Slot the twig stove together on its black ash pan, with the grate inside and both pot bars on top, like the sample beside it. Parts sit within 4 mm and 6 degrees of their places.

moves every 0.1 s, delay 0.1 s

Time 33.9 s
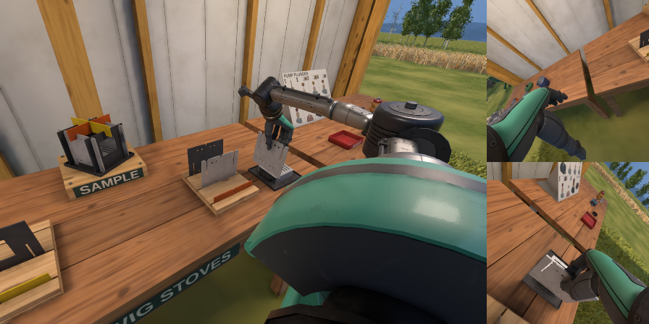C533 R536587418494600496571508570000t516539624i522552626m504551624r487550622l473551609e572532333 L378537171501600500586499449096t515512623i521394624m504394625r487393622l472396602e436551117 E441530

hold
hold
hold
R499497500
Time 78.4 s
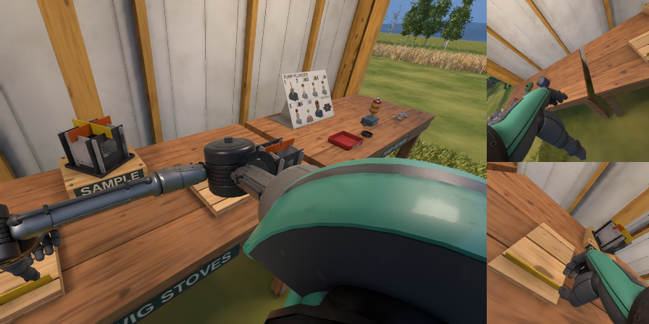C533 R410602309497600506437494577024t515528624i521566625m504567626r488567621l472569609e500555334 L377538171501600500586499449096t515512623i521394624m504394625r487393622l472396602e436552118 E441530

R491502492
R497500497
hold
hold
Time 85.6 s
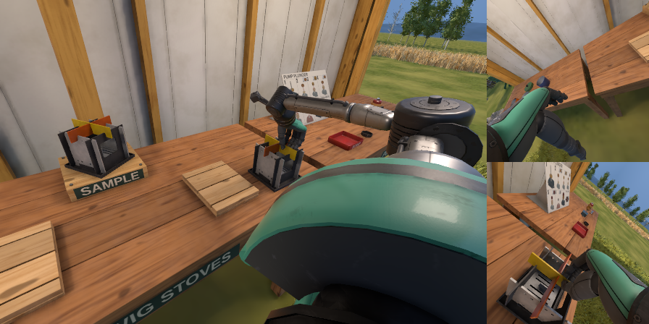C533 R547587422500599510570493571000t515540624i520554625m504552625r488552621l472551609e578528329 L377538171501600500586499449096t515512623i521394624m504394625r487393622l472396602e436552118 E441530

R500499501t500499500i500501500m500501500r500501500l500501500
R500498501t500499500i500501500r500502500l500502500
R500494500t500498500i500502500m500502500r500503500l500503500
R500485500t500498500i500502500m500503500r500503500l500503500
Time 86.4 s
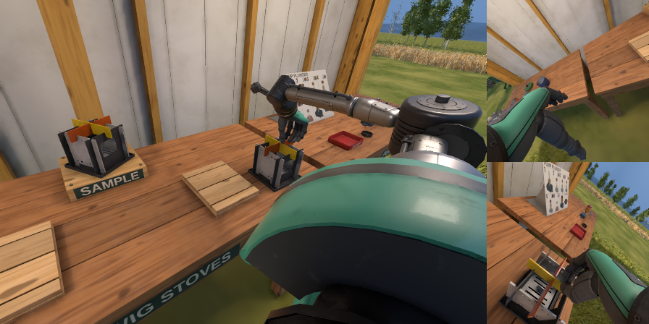C533 R546579420500599510570493571013t515533624i520561625m504561625r488560621l472559609e579527328 L377538171501600500586499449096t515512623i521394624m504394625r487393622l472396602e436551118 E441530

R464485456m500502500
R458487451t500499500i501501500r500501500l500502500
R458488449
R460489451
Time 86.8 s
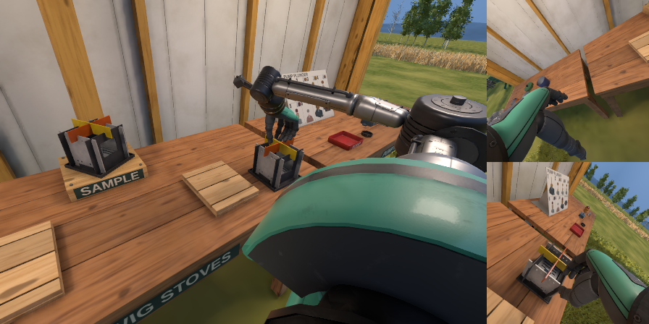C533 R532572404500599511570492571023t515528624i521566625m504566625r488566622l473568609e581527326 L377538171501600500586499449096t515512623i521394624m504394625r487393622l472396602e436551118 E441530

R464490456
R472493468
R482496480
R491499490
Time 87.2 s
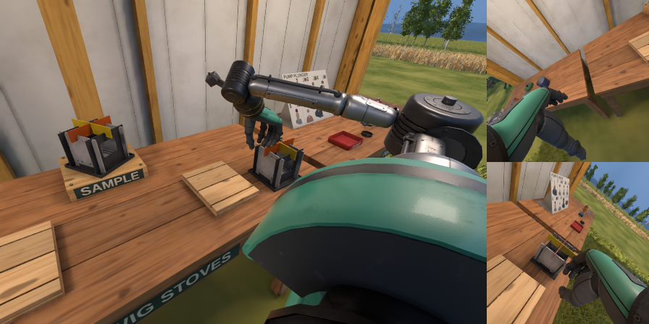C533 R518568387500599511570492571023t515528624i521566625m504566625r488566621l473569609e578528329 L377538171501600500586499449096t515512623i521394624m504394625r487393622l472396602e436551118 E441530

hold
hold
hold
hold
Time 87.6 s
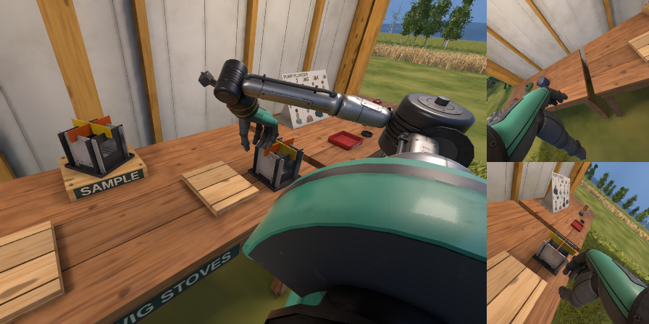C533 R516568384500599510570492571023t515528624i521566625m504566625r488566621l473569609e577528330 L377538171501600500586499449096t515512623i521394624m504394625r487393622l472396602e436551118 E441530

hold
hold
hold
hold
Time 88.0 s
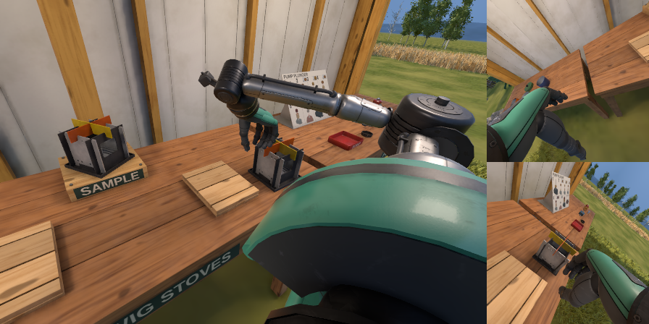C533 R516568384500599510570493571023t515528624i521566625m504566625r488566621l473569609e577528330 L377538171501600500586499449096t515512623i521394624m504394625r487393622l472396602e436551118 E441530

hold
hold
hold
hold
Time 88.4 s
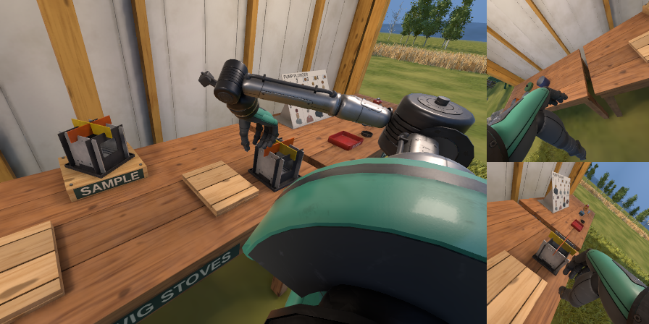C533 R516568384500599510570493571023t515528624i521566625m504566625r488566621l473569609e577528330 L377538171501600500586499449096t515512623i521394624m504394625r487393622l472396602e436551118 E441530

done
